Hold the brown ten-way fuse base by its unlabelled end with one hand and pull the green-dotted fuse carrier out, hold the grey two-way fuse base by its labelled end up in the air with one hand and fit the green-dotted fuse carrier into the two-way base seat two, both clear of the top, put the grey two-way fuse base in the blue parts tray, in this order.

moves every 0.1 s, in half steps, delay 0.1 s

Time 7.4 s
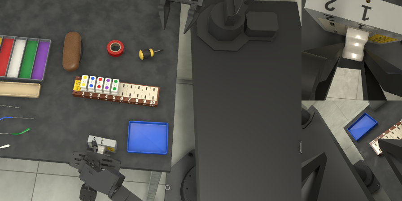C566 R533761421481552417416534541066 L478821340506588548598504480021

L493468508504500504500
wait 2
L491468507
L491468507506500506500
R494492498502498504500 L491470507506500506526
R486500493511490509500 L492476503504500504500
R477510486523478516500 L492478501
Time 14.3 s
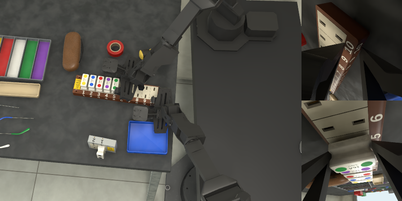C566 R487820401451586510480500402049 L519823388465574558490558419020

R487436483467496516500
R488452477481496513500
R488472473495496508500
R491486483506498502500
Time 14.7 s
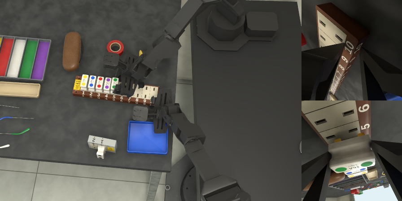C566 R486816399447585499482488402049 L519823388465574558490558419021

R491488481508498503500
R493486481506496502500
hold
hold
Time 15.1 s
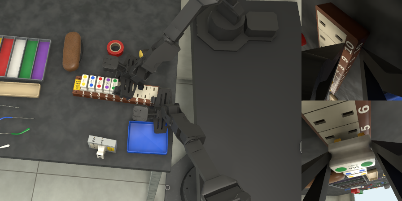C566 R486816399448585503482493402049 L519823388465574558490558419021

hold
R489466491496500506500 L502572468484498495500
R486452495 L497538484492500497500
R486438497 L492500495498500500500
R484426499494502506500 L488464505506500502509
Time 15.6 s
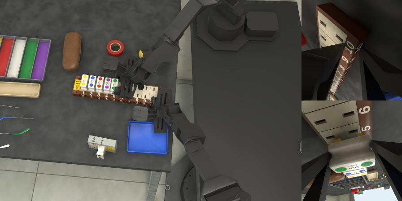C566 R486816399448586504482494402049 L519823389465574558490558419019

R484418501494502506500 L487440509510498505500
R488418503494502504500 L487418513514498505500
R494416500 L498402504512500505500
R501414492494500506500 L507388490508502507524
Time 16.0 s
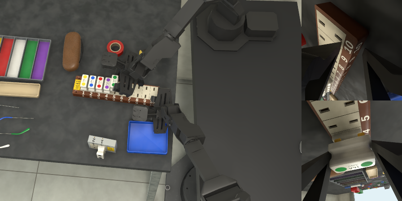C566 R486811400450586504483495402049 L518823388465574558490558419028

R503412488 L494388468499500510500
R507410486 L474394446491496515500
R509412483 L449402422482494525500
R509416483 L425408402473494534500
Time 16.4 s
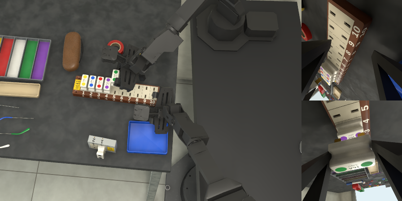C566 R487803400451587505481495402049 L518814384463575555488555417052

R507422484 L408418389465492540500
R505430486 L400426382461492543500
L404430381459492545500
R497452488 L410432383459494545500
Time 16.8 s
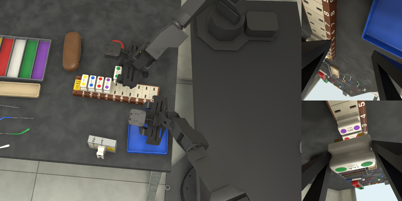C566 R490797400451587505481495402049 L509809370450577541483537409052

L419434394463494541500
L432438411471494534500
L452444442484496525500
hold
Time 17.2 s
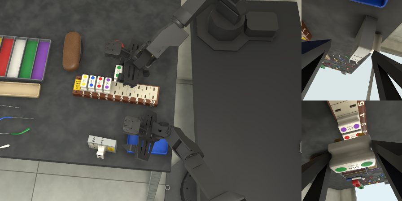C566 R490795400451587505481495402049 L495805350432571517481506402052

L485452491
hold
L492458501
L487478507
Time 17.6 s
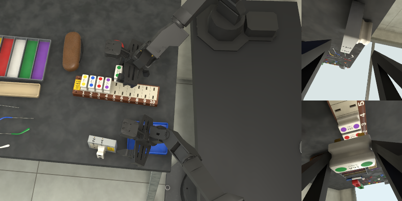C566 R490795400451587505481495402049 L492805346429569513481500402052

L481500513506502504500
L471520516
L461532517
L453524517
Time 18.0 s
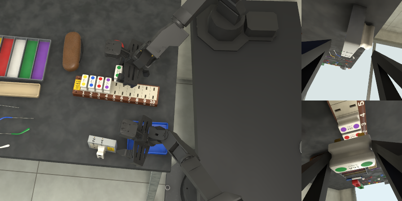C566 R490795400451587505481495402049 L492807347429569514480500402052

L451516516506500504500
L453508515
L459502515504500504485
L469492512
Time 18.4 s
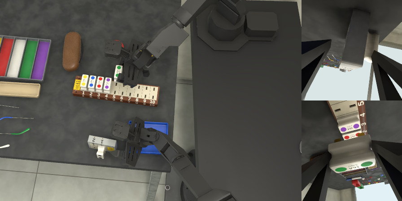C566 R490795400451587505481495402049 L485815348429569514480500402052

hold
hold
L487474509506500504463
hold
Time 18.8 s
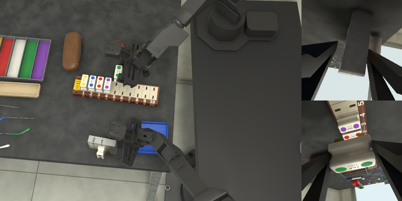C566 R490795400451587505481495402049 L484817349429569514480499402023

hold
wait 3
R497456484492488501500 L491440511508502507500
R502452478490476495500 L493410514509504509500
R506442466487462491500 L501390510501512512500
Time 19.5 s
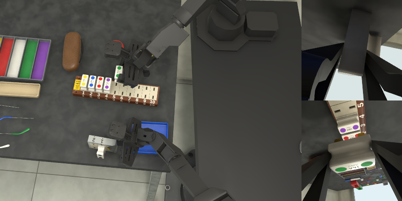C566 R491795399452588503485495401049 L484817349429569514479499402021

R511436461481454487500 L510374505493522518500
R515430453477446488500 L524376504480538523500
R520428449473440488500 L538390503468552526500
R522426447468436494500 L546398505462562529500
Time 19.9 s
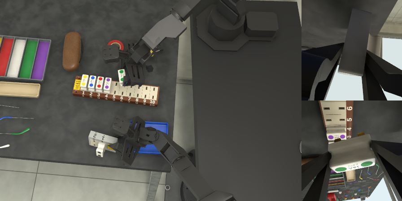C566 R494791393464592486513491401049 L485808347427567516467487406021

R522426445466436498500 L550402504458568533500
R524430448464438501500 L550404502457568535500
R528436448462438503500 L550406498457568537500
R528436448457438509500 L550408498457568539500
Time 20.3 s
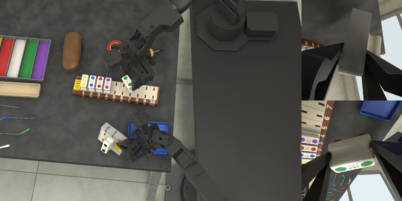C566 R500786385479590462549476416049 L493801346426562525441457432021

R526432446453440515500 L552408496457568541500
R526430448450444520500 L552410496457568541500
R528432450450448524500 L552412496459566541500
R528438452450452526500 L552414496461564543500
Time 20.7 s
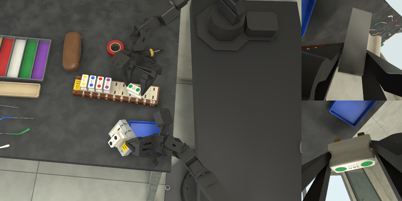C566 R505781377493578438577465446049 L501795344426558536433431474021

R526446452450456528500 L551414494461564545500
R528448450450460528500 L553416494460564547500
R528452448452464529500 L553416494462564547500
R526460452458472525500 L553418494464562550500
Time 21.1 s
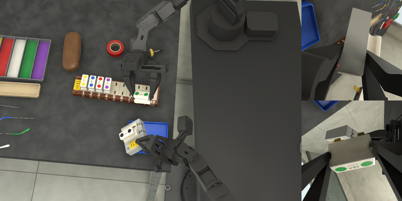C566 R510775369502560420593469479049 L509788343429553547448416517021

R521468455464480523500 L552418496466560550500
R515472455473486518500 L548424495471552546500
R507476454479492515500 L542430497477544540500
R503482456 L530442498488528527500
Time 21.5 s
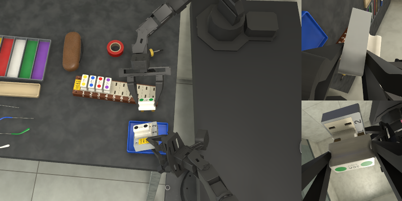C566 R512772362505545411598478495049 L516782341434548557479415548021

R499486460
R499486464
R500486470 L506460502506504506500
R500484478 L504460502
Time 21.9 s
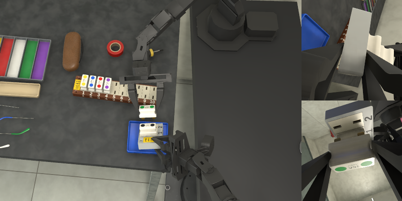C566 R513773358505543410598479496049 L518780341435547560489417555021

hold
hold
hold
R499478488
R499480486
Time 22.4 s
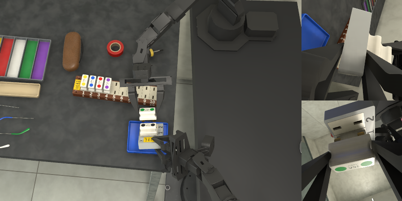C566 R513774356505543410598479496049 L519780341436548560490417555021

R501484482496498506500
R503486480
R505492480
R505498482498498504500
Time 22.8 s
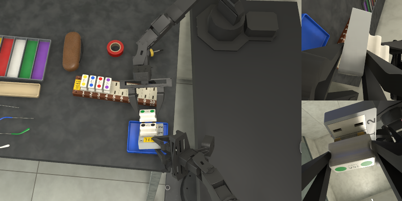C566 R513775355505543410598480496049 L519780341436548560490417555021

R507502482
R507506484
R507506482
R507506484
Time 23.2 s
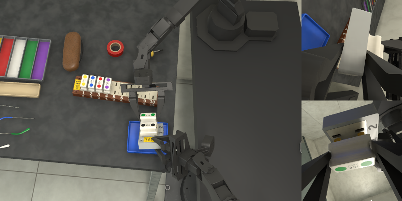C566 R514778353505544410598481497049 L519780341436548560490417555021

R505504484
R505502486
hold
hold
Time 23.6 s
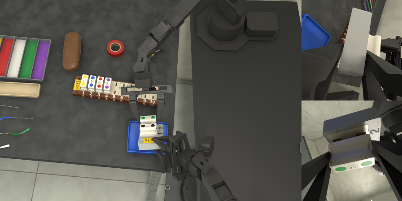C566 R513780352505543410598481496049 L518780340436548560490418556021

hold
R513500489498496500500 L504450506514502507500
R519506485498494500500 L504442506519504511500
R525516482498492500500 L503428508527504516500
R530522480500490498500 L501412510530506522500
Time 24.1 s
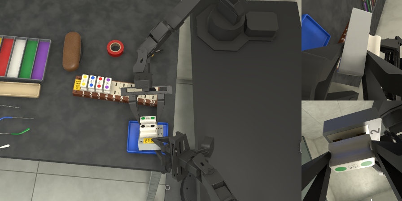C566 R513781352505543410598481496049 L518781340435547560490417554021

R530524480500490496500 L501400512532506524500
R525524484502488494500 L503394512532506524500
R523520484503484490500 L501394512528504522500
R523518484501484488500
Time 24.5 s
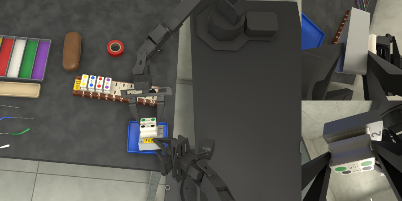C566 R514782351507542409598479498049 L519780340435539565494412547023

R525518484503486490500
R527518482
R533516482504496506500
R537514483505504518500
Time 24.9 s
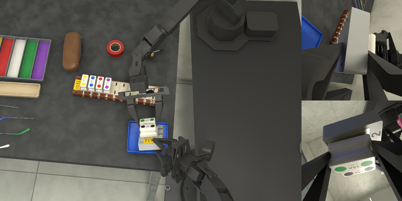C566 R513782351512540409597474502049 L519780340434537566496411546023

R541514483505504520500
R539516483505502516500
R533516484504492500500
R525516486505484488500
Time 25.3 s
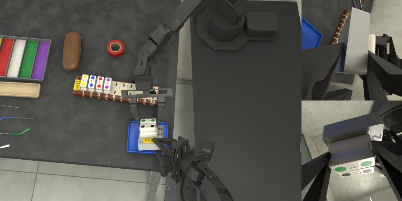C566 R514783351503541409598483496049 L519780340434537566497411546023

R525516488503480484500
hold
R531512486504492502500
R533510484505498510500
